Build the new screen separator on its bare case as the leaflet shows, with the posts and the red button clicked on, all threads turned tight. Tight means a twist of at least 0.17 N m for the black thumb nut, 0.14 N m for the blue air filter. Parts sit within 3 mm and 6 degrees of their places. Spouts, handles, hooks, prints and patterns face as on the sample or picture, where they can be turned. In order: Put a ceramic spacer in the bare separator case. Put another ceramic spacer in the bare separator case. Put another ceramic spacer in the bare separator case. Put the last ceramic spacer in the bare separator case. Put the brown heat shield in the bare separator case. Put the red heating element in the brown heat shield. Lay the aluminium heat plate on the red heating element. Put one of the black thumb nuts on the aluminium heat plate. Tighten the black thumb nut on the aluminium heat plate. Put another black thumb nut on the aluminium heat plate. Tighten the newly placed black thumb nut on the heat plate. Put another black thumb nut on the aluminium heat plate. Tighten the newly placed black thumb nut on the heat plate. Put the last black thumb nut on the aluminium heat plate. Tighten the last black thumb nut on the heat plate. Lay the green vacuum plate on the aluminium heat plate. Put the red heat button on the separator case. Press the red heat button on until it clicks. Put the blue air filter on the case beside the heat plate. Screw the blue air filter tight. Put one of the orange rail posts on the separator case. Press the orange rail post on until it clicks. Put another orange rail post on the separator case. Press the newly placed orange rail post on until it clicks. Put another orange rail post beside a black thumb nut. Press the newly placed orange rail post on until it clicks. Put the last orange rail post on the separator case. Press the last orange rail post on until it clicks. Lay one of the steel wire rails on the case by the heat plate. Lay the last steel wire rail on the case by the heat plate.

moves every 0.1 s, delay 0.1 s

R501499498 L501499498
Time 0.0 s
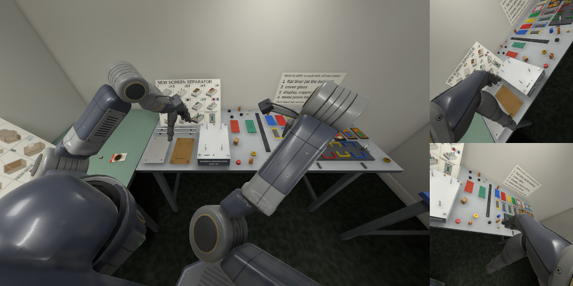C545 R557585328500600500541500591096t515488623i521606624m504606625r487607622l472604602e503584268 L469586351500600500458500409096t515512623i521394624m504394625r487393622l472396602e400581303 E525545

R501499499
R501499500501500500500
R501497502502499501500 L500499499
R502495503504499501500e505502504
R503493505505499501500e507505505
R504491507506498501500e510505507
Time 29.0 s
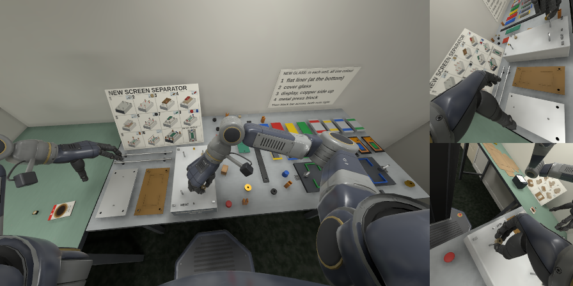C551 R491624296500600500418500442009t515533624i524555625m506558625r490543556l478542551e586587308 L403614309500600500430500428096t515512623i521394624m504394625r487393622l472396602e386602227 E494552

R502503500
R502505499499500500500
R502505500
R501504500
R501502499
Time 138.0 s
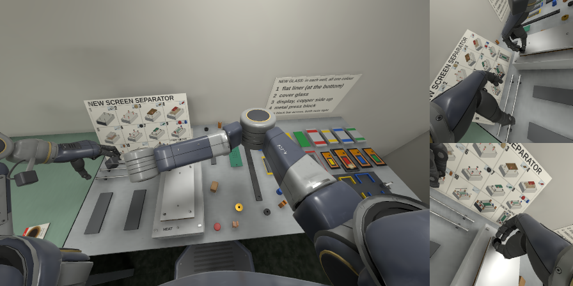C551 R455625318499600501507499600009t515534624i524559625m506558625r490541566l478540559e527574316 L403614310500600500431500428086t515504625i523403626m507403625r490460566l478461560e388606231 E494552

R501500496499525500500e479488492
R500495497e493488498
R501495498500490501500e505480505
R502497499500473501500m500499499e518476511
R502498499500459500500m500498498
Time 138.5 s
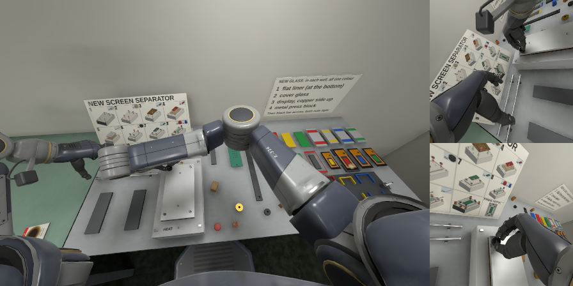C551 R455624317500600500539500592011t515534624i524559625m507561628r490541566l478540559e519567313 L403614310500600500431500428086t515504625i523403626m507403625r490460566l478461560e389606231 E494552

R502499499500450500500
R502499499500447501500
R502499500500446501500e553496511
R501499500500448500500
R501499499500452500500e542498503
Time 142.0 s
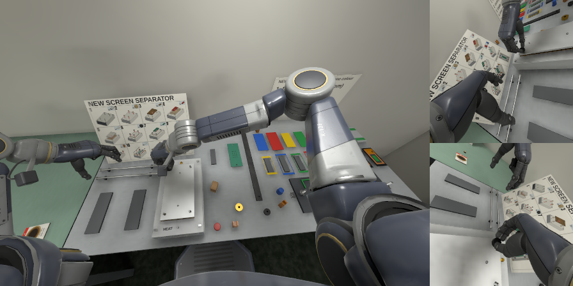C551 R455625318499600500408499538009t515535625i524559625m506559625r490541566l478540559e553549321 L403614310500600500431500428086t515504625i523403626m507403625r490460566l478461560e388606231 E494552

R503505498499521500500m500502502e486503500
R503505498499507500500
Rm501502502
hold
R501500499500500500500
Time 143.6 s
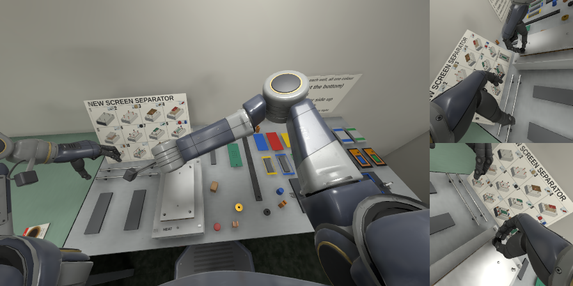C551 R455626317499600500453499588009t514536624i524559625m507561625r490541566l478540559e541551320 L403614310500600500431500428086t515504625i523403626m507403625r490460566l478461560e388606231 E494552

R500503498499555500500t502497501e451513486
R501503497500551499500
R500503497500544499500t503497501m500497499
R501500497500530500500
R501495497500513500500e491499495
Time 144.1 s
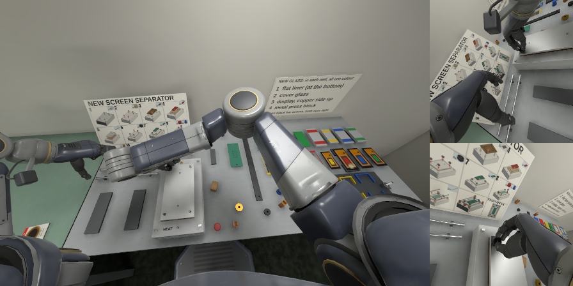C551 R455626317500600500540500592009t514536624i524559625m506560626r490541566l478540559e519557313 L403614310500600500431500428086t515504625i523403626m507403625r490460566l478461560e388606231 E494552

R500493498t502497501
R500494498t500499500m500496499
Rt499501499m500501500
hold
hold
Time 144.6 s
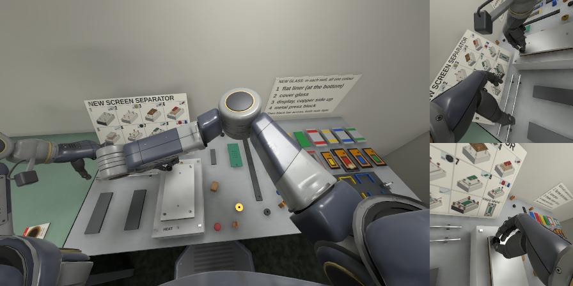C551 R455624317500600500545500589010t516534624i524559625m506558625r490541566l478540559e516557312 L403614310500600500431500428086t515504625i523403626m507403625r490460566l478461560e389606231 E494552

hold
R501499499500486501500
R501499499500469501500
R503500500500457500500e534487514
R503500500500449500500
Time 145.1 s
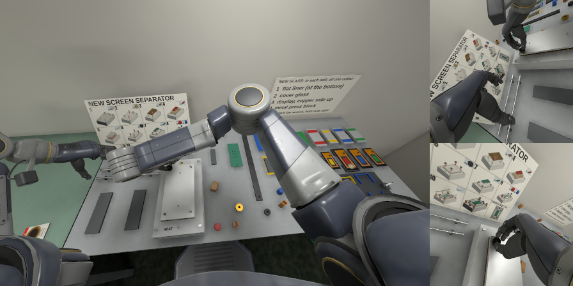C551 R455624317499600500516500599010t516534624i524559625m506559625r490541566l478540559e521556314 L403614310500600500431500428086t515504625i523403626m507403625r490460566l478461560e389606231 E494552

R502499499500446500500e548488513
R501499499500446500500
R501499499500449501500e548497507
R501499499500452501500e538490502
R502499499500458501500
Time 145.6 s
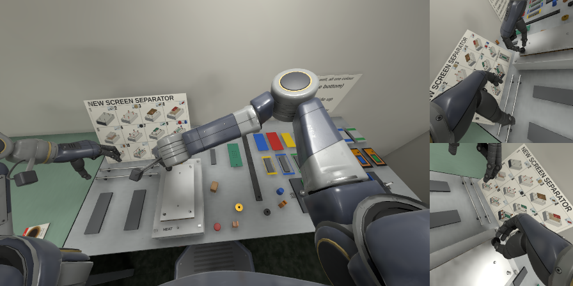C551 R455624317500600500426500568010t516534624i524559625m506559625r490541566l478540559e546550320 L403614310500600500431500428086t515504625i523403626m507403625r490460566l478461560e388606231 E494552

R501499500500465501500e520498500
R500499501500469501500
R500499501500470500500 L501500499
R501499500500469500500e510533503
R501499500500469500500e507548502
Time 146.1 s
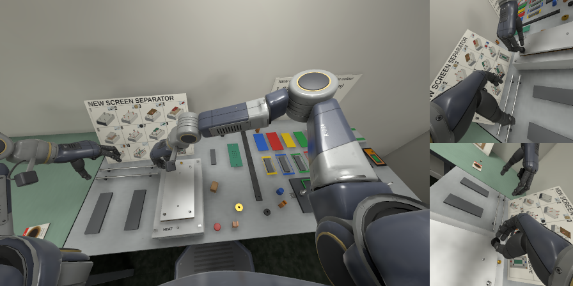C551 R455624317500600500401500515010t516534624i524559625m506559625r490541566l478540559e556551321 L403614310500600500431500428086t515504625i523403626m507403625r490460566l478461560e389606231 E494552

R501500500500468501500e500551499
R502500499500464501500
R501500499501458500500
R500500499501453500500
R500500500501448500500e451502496
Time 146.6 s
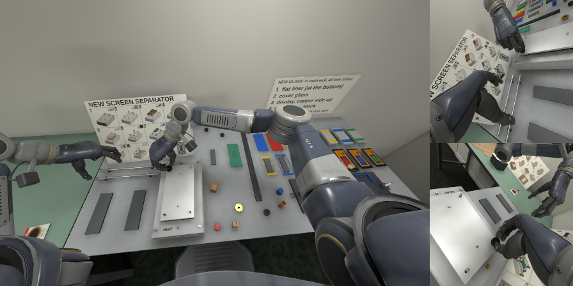C551 R455625317500600500417500444010t516534624i524559625m506559625r490541566l478540559e552573320 L403615309500600500431500428086t515504625i523403626m507403625r490460566l478461560e389606230 E494552

R501500500501448500500
R501498499501454500500
R501500499500465500500
R502506500501482500500
R502509500501499500500e496500499
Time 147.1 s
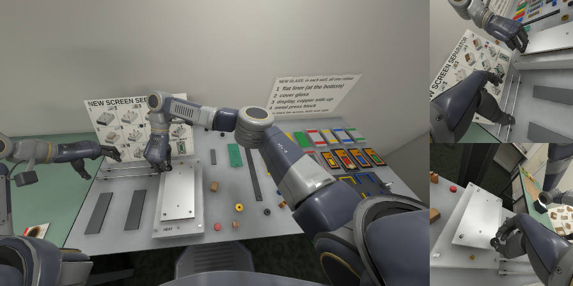C551 R455624317499600499482499402010t516534624i524559625m506559625r490541566l478540559e527571316 L403614309500600500431500428086t515504625i523403626m507403625r490460566l478461560e389606231 E494552

R503506500501517500500
R502504501501533499500
R502504501500546499500e550509510
R503504501500553500500t500501501m501501502e557505508
R503503500500553500500e550497505
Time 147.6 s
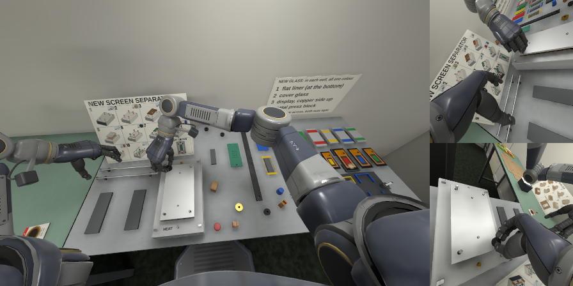C551 R455626317500600500444500417010t515534624i524559625m506558624r490541566l478540559e540573319 L403614310500600500431500428086t515504625i523403626m507403625r490460566l478461560e389606231 E494552

R502503499500550500500m501501502e538477504
R502504499500542500500m500501502e522456504
R503504499499535500500t501500500e506446501
R503504499499531500500e496445497
R503505498500529500500m500502502e486447493
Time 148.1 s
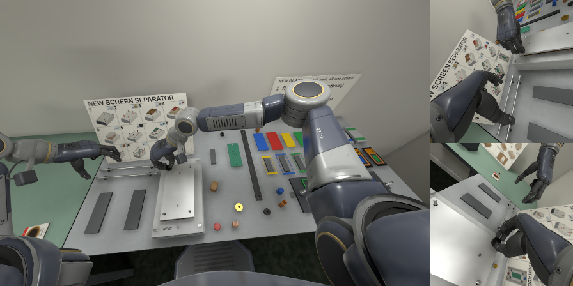C551 R454626318500600500400500492009t514535625i524559625m507558625r490541566l478540559e556557321 L403614310500600500431500428086t515504625i523403626m507403625r490460566l478461560e388606231 E494552

R504505498500527500500m500503502e484459492
R504505498499526499500t502501499e482471492
R504505497499526499500e483483494
R504505497499526500500m500503502e486494497
R504505497499532500500t501500500m500503502e483502499
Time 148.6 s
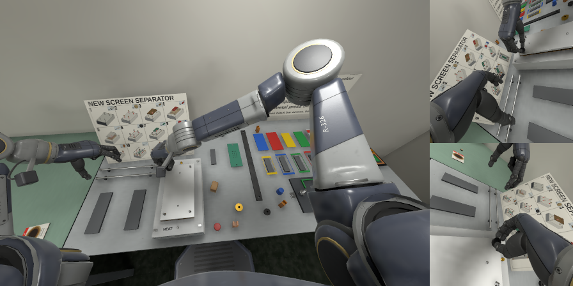C551 R455626318499600501409499541009t516535624i524559625m506559625r490541566l478540559e548537318 L403614310500600500431500428086t515504625i523403626m507403625r490460566l478461560e389606231 E494552

R503505498499540499500t500499500e475506499
R502505498499546500500t499500500e466508497
R502505498499551500500e458511494
R502505497499554500500e453512490
R503505497499555500500e453515487
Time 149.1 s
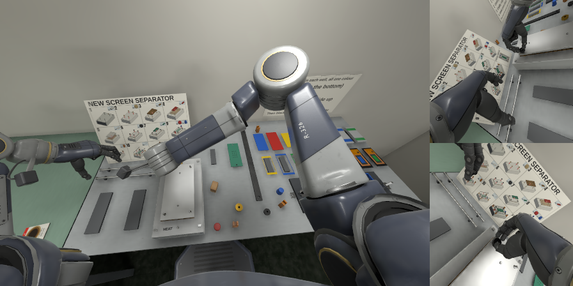C551 R454626318499600501467499594010t515534624i524559625m506559625r490541566l478540559e533539316 L403614310500600500431500428086t515504625i523403626m507403625r490460566l478461560e388606231 E494552

R503505497499553499500e458518486
R502505496499545499500e466519487
R502503496499533500500m499503502e478515491
R502498496499517500500e490505495
R502495497m499501502
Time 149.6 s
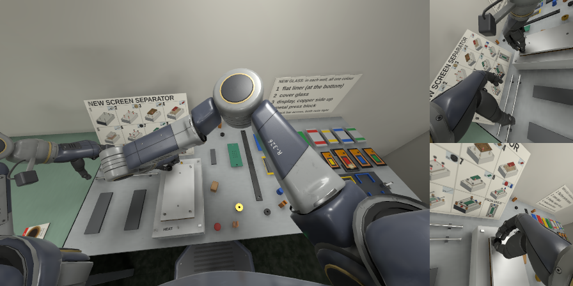C551 R455625317500600501544500590011t515535624i524559625m506561626r490541566l478540559e514545309 L403614310500600500431500428086t515504625i523403626m507403625r490460566l478461560e389606231 E494552

R502495498500501501500m500499501
R502497499m501497499
Rm501497498
hold
R501500499500495500500t500493500i500507500m500507499
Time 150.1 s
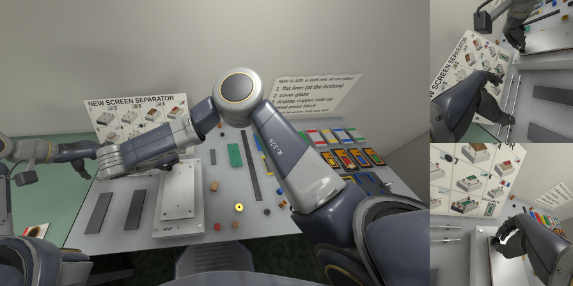C551 R455624317500600500545500589010t515535624i524559625m506560626r490541566l478540559e514545309 L403614310500600500431500428086t515504625i523403626m507403625r490460566l478461560e389606231 E494552

R501500499500482500500t500489500i500510500m500511499
R501499500500468500500m500509500e521489509
R502499499500457500500
R502499499500451501500e539485513
R502500499500449501500
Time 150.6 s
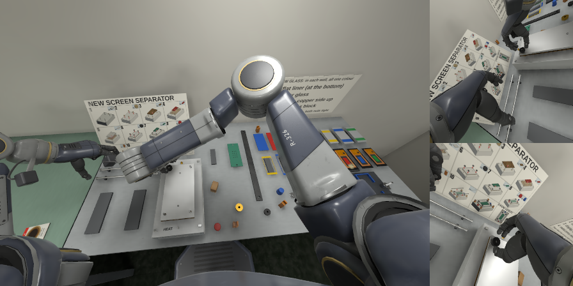C551 R455624317500600500493500600030t515524624i524569625m507569625r490541566l478540559e523541312 L403614310500600500431500428086t515504625i523403626m507403625r490460566l478461560e389606231 E494552

R502500499500449500500e544492510
R501499499500449500500
R501499500500453501500e536494504
R501499500500463501500e521490499
R501499500500471501500
